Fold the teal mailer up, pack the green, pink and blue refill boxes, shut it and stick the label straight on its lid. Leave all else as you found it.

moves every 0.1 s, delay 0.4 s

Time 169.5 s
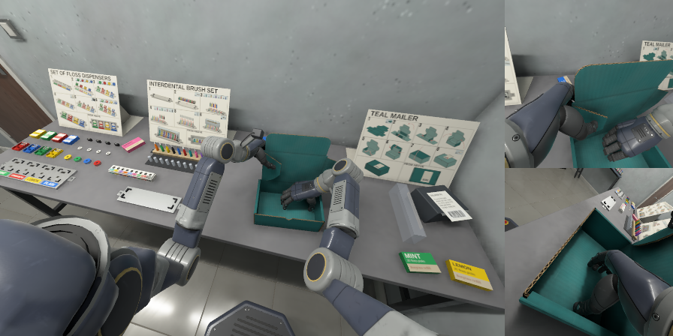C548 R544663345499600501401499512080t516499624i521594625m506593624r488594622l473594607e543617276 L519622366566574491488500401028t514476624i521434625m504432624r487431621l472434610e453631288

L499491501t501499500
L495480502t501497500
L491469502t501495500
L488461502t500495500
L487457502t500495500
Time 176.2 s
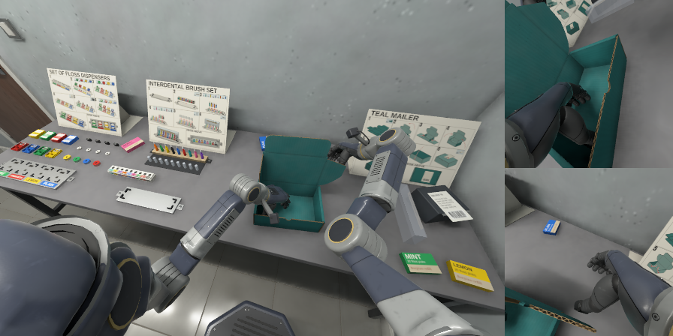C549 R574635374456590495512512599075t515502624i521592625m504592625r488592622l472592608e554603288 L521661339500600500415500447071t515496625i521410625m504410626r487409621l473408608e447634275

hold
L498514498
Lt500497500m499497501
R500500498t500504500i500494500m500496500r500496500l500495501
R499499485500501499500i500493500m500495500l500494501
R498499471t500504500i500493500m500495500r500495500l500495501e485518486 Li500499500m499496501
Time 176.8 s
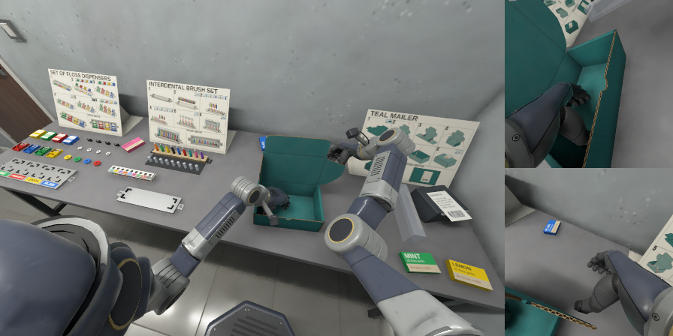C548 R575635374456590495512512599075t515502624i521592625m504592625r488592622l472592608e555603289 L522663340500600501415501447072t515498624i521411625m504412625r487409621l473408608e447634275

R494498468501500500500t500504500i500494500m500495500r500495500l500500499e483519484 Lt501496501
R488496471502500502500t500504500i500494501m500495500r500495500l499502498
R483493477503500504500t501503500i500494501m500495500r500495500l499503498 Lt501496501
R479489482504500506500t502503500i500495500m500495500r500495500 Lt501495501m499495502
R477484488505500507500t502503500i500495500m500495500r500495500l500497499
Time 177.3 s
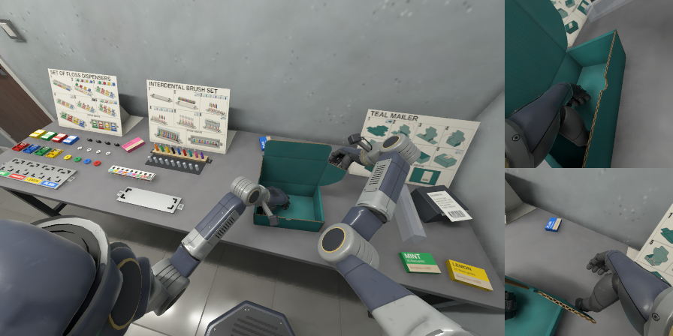C548 R574635366457590496514511598064t515507625i521585625m504587625r488588622l473583611e551608285 L522663340501600501415501447072t515498624i521410625m504411625r487409621l473408608e447634275

R478481494506500507500t503503501i500494500m500495500r500495500l500495500
R482483497504500507500t504503501i500495500m500495500r500495500l500494500
R487486499502500507500i500494500m500495500r500495500l500494500 Lt501494501m499494502
R490490502501500507500t504504500i500494500m500495500r500495500l500494500
R491493502501500507500t503505500i500494500m500495500r500495500l500494500
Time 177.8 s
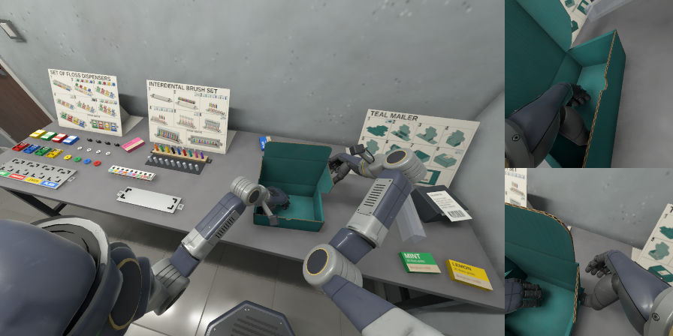C548 R563627356448585505514502599043t511519624i521575626m504579626r488579622l473582609e541617276 L522663340500600501415501447072t515498624i521410625m504411625r487409621l473408608e447634275

R492496502500500506500t503505500i500494500m500495500r500495500l500495500 Lm499493501
R493498502500500505500t503505500i500499500m500495500r500495500l500495500
R494499503501500504500t503501500m500495500r500495500l500495500 Lt501494500
R494500503501501504500i500500499m500495500r500495500l500495500 Lt501494500
R495500503500501503500m500494500r500495500l500495500 Lm499493501
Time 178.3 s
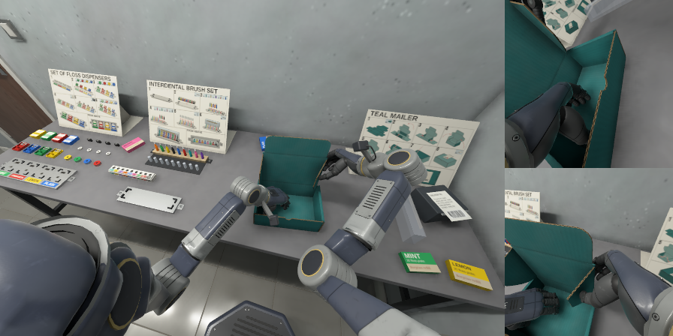C548 R558622356439579507513501599033t512522625i521569626m504572625r488572622l472574609e540616277 L522663340500600501415501447072t515497625i521410625m504411625r487409621l473408608e447634275

R495501504t503506499i500496499m500499499r500494500l500495500 Lt501493501
R496501504t503513497i500493499m500500499 Li500501500
R496500504t504518495i499490498m500498498 Lm499493502
R497500504t503517496r500496499
R497500504t502512497i500493498m500496499r500495498l500499500
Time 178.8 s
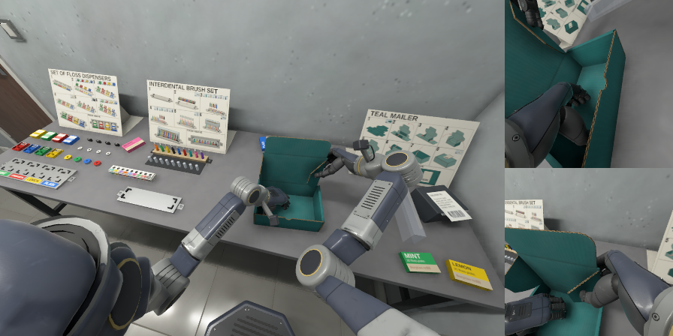C548 R555622358434574508514501599028t512523625i521567625m504565626r488565622l472566609e539616277 L522663340500600501415501447072t515497624i521409625m504410625r487409621l473408608e447634275

R497500503t500502500i500496499m500499500l500498500 Lm499492502
R498500503i500496499m500499500l500497500
R498500503t500502500m500499500
R499501504t501502500i500498500r500501501 Lt502493500m499492501
R499501504t500499501i500501501m500500501l500499500
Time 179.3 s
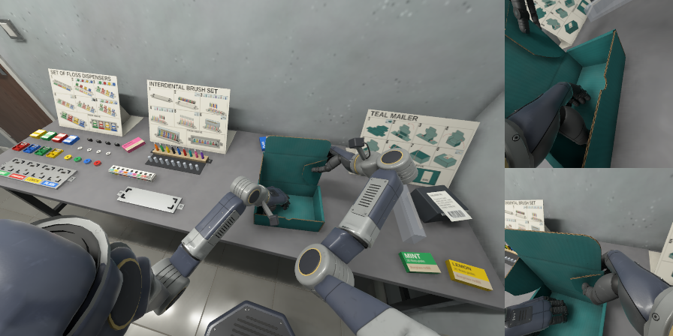C548 R553622359434575508514501599007t515538621i521559624m504562624r488559621l472563609e538615277 L522663340500600501415501447071t515497625i521410625m504410625r487409621l473408608e447634275

R500501503i500500501
R500501502
Rt500502500i500497500m500498500l500498500
Rt501504499r500499500
Rm500498500l500498500
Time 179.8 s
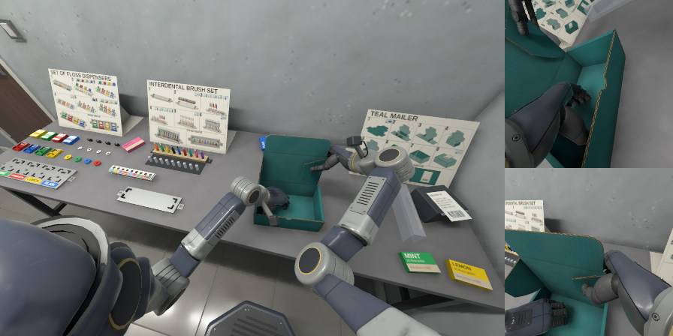C548 R552622361434574508514501599009t514535623i521558624m504561624r488559621l472560609e538615278 L522663340500600501415501447071t515496624i521410625m504410625r487409621l473408608e447634275

Rt500504499i500497499m500498500l500498500
hold
R500501502
R501502503i500497499
Rl501499500 Lt502494501
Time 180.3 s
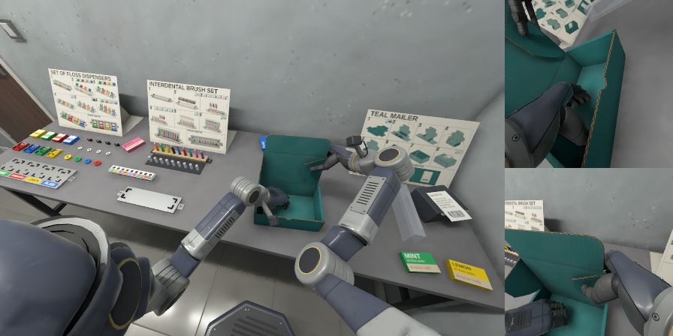C548 R552622361434575508514501599008t514535623i521557625m504559625r488558621l472558609e538614278 L522663340501600501415501447071t515496624i521410625m504410625r487409621l473408608e447634275

Rt500504499
Rm500499500
hold
Rt500502500i500499500 Lm498493501
Rt499500500i500499500m500501500
Rt500498500i500501500m500502500r500502500l500502500
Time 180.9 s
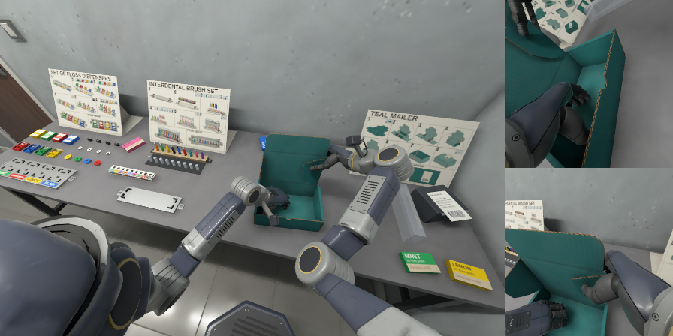C548 R552622362434575508514501599006t514536623i521556625m504558625r488558621l473556609e539614278 L522663340500600501415501447071t515496624i521410625m504410625r487409621l473408608e447634275

Rt500497500i500503500m500504500r500503500l500503500
Rt500496500i500504500m500505500r500505500l500505500
Rt500493500i500509500m500508500r500509500l499510500
Rt501486500i500513500m500512500r500510500l500516500
Rt502486500i500512500r500510500
Rt502488500m500507501l500510500
Rt502493500l500504500
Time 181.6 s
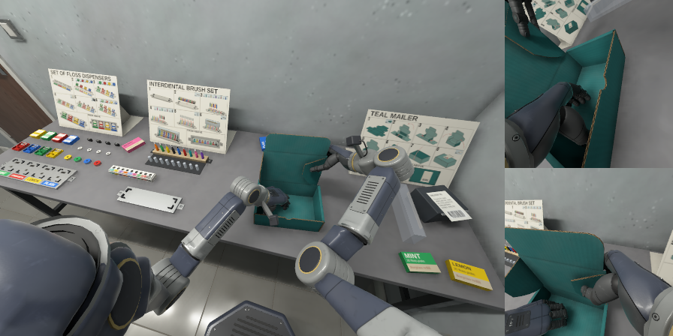C548 R552622362434575508514501599014t514531624i521559625m504561625r488561621l473559609e539614278 L522663340500600501415501447071t515496624i521410625m504410625r487409621l473408608e447634275

R500498500
R502493500t502500500r500501500 Lm499492502
R505484500
R509471500t501504501e503485515
R512462500t501505501e505480520
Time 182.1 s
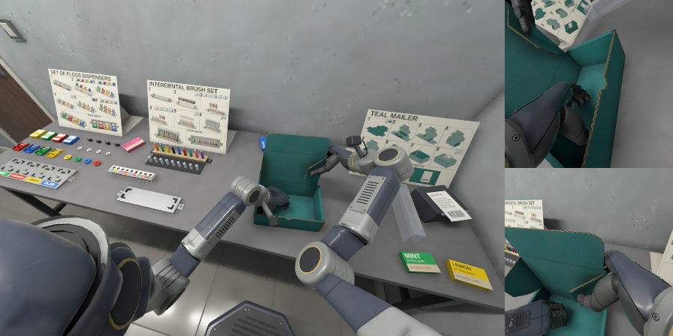C548 R552622362434575508514501599044t515514624i521573625m504573625r488573621l472576609e539614278 L522663340500600501415501447071t515496624i521410625m504410625r487409621l473408608e447634275

R514458499t500505501e509477521
R517458499t499504500
R522459498 Lt502495501
R521468498
R511484499 Lm499492501
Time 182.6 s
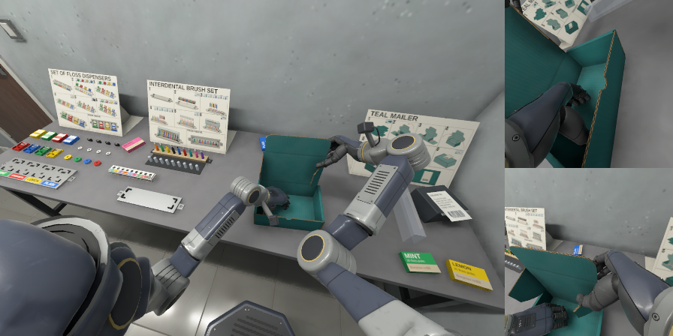C548 R556610361434574509514501599043t516515625i521573625m504574626r488574621l472576609e540609284 L522663340501600501415501447071t515496624i521410625m504410626r487409621l473408608e447634275

Rt500501500
hold
Lm498491501
R508506493500499498500t500493500i500508501m500508500r500508500l500508500 L499508499t501502501i500493500m498483500r500493500l500494497
R523517477499499493500t500484500i500517501m500516500r500515500l500515499 L499496499t501504500m498482499
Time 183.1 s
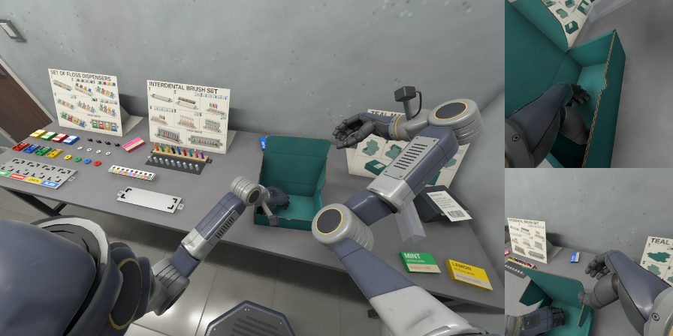C548 R565592360434575508514501599039t515519625i521573625m504574626r488574621l472576609e547598292 L522663340501600501415501447071t515497625i521410625m504411626r487409621l473408608e447634275

R535525465499499489500t500477500i500522501m500523500r500521500l500520496 L500479499t501507500i500494500m498482499
R538526459499498487500t500478500i500520500m500521500r500521500l500517495 L501459499500499500500t500506499m500497499
R537526457499498487500 L499450497t499504499m501507500
R537527458499498488500i500505499l500505498e516519485 L497448494500498500500m502510500
R537527459499498488500 L491451489500495500500
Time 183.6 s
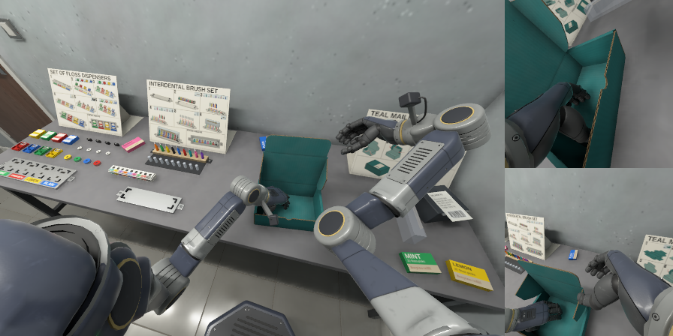C548 R569595355438578507513501599053t515513625i521581626m504581626r487582622l472584609e549601290 L522662339500600500415500447081t516497626i521405626m503398626r487404621l473406607e447634275

R537528460499498488500e520522477 L483456479500490500500
R537528460499498487500i500503499e521522474 L477458479501487499500
R537528459499498487500 L475456491505487496500
R536528460499498488500 L475454506509488494500
R536528461499498488500 L477453518511489493500
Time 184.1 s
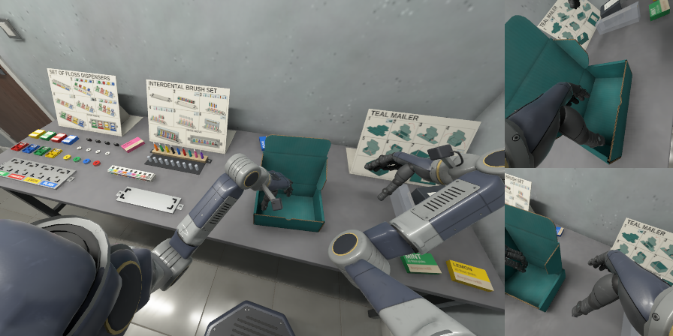C548 R591610332458590505510500599093t515492624i521599626m504602626r487602622l472601604e558612281 L520637337500600501418500443086t515503624i521403625m504401625r487402621l473406607e447630286

R537528460499498487500 L479454525511490493500
R537528460499499487500 L480455526512491493500e491485524
R534530463499499489500 L479457526513491492500
R528533468499499490500 L477459529514490491500
R519537477499499493500 L475464532516488490500
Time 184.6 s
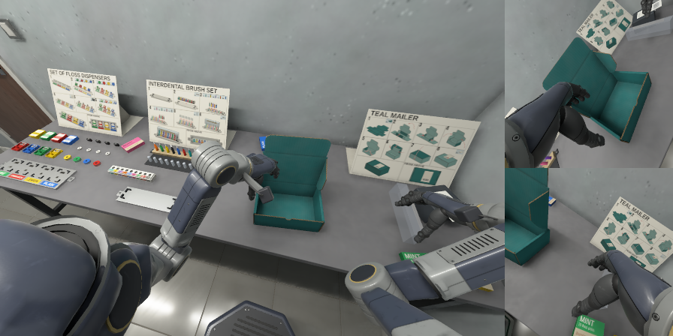C548 R612627311480598502507499600093t515492624i521598627m504602626r487602622l472601604e566623267 L507612336508599513434515427086t515504624i521403625m504402625r487402621l473406607e446628291

R508539489 L473470535517487490500
R502532497 L472475537518487489500
R499515500500500499500 L470478539519486488500
R499503500 L476483532516488490500
L488492515509494495500
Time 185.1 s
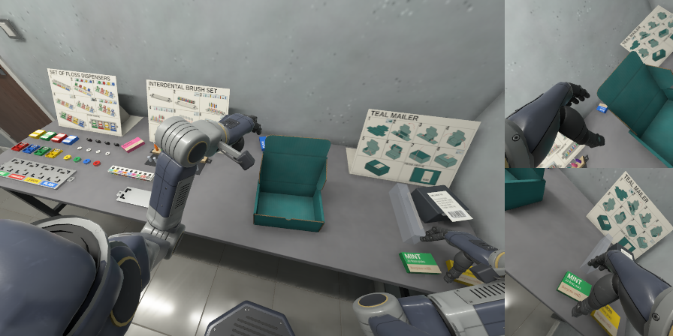C548 R630645292499600500504500600093t515492624i521598626m504602626r487602622l472601604e568630255 L496588354518590540454544423086t515503624i521403625m504402625r487402621l473406607e442623299

L497499503
hold
L500500499
hold
hold
